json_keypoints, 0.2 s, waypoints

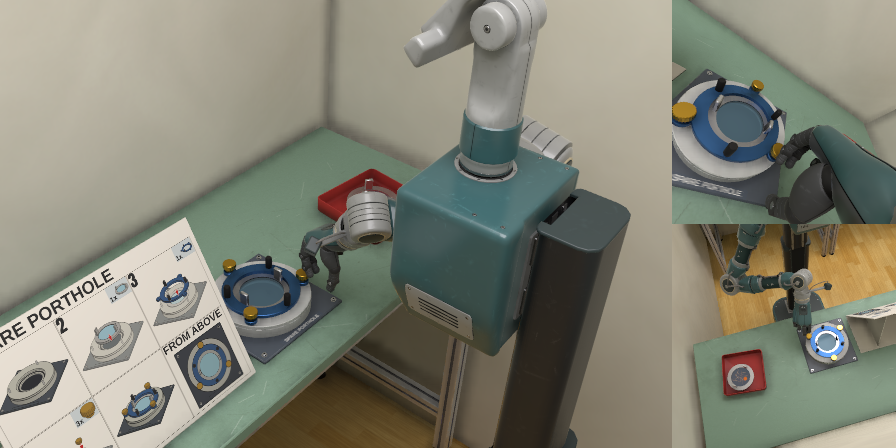R 392 -100 75, 1 -1 -100, 97 -25 1, 39, tips 15 19 125, 23 71 125, 6 75 125, -10 40 66, -21 39 60. Base. Camera -364 871 1112, 48 -64 -60, -79 -62 3
{"arm": {"points": [391.2, -99.4, 194.9, 363.8, -92.9, 74.6, 420.7, -107.5, 75.2], "thumb": [15.0, 18.9, 124.6], "index": [23.3, 70.6, 124.9], "middle": [6.3, 74.7, 125.4], "ring": [-10.2, 40.5, 65.8], "little": [-21.2, 38.7, 59.9]}, "base": [0.0, 0.0, 0.000]}

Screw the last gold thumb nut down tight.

{"arm": {"points": [411.3, -99.2, 195.6, 382.9, -92.3, 75.4, 441.4, -107.4, 75.9], "thumb": [15.1, 18.1, 124.8], "index": [23.9, 74.2, 125.6], "middle": [6.7, 75.0, 125.2], "ring": [-10.2, 40.6, 65.8], "little": [-20.9, 38.6, 60.0]}}
